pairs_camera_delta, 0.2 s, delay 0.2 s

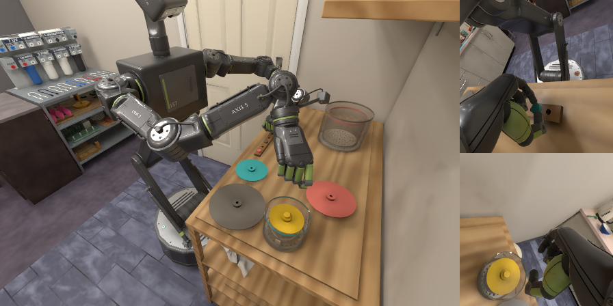R 160 65 523, 4 80 60, 17 58 -79, 20, tips 16 23 106, 17 72 107, 6 44 74, -10 40 66, -21 39 60. L 216 -107 1083, 0 79 62, 100 -6 7, 6, tips 18 -31 106, 18 -61 108, 7 -44 65, -10 -41 58, -21 -40 53. Base. Camera 635, -3 -78 -62

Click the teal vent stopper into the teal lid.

R: position x=+0 y=+0 z=+0 grip=+1 thumb thumb_x=+0 thumb_y=+0 thumb_z=+0 index index_x=+0 index_y=+0 index_z=+0 middle middle_x=-1 middle_y=+0 middle_z=+0 ring ring_x=+0 ring_y=+0 ring_z=+0 little little_x=+0 little_y=+0 little_z=+0 | L: position x=-38 y=+35 z=-72 rotation rx=+0.1 ry=-1.1 rz=-0.8 grip=-6 thumb thumb_x=+0 thumb_y=-3 thumb_z=-2 index index_x=+1 index_y=+5 index_z=-2 middle middle_x=+0 middle_y=+0 middle_z=+0 ring ring_x=+1 ring_y=+0 ring_z=+1 little little_x=+0 little_y=+0 little_z=+0 | base forward=+0 left=+0 turn_left=+0.0
